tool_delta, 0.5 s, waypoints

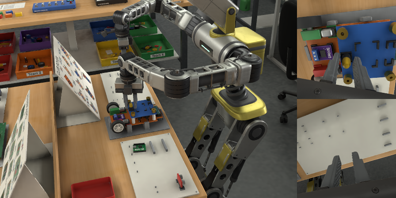R -156 797 1674, 0 100 0, -14 0 99, 23. L -115 856 1343, 0 100 0, 100 0 -10, 26. Base. Camera 948, -2 53 85, 100 5 0

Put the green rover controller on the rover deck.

R500500500 L499500485500500500499 B500500500
